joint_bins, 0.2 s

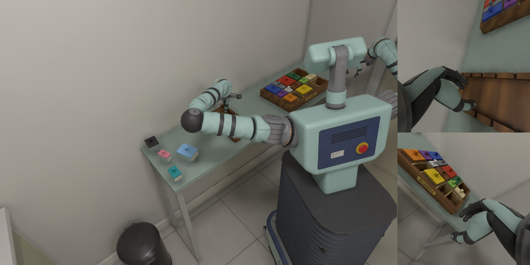R joints 28 66 23 121 118 -118 49, 461 -358 143, 0 0 -100, 92 39 0, 36, tips 13 15 104, 20 64 106, 5 63 106. L joints 87 106 -70 129 101 -63 51, 469 318 107, -7 7 -100, -96 28 8, 36, tips 12 -15 104, 20 -63 105, 5 -63 105. Torso joints 151. Base. Camera -601 577 978, 73 -7 -68, -21 -97 -13

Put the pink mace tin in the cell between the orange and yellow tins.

128 128 128 128 128 128 128 113 128 128 128 128 128 128 128 128 128 117 158 123 123 148 150 82 114 128 128 128 128 128 128 128 128 128 128 128 128 128
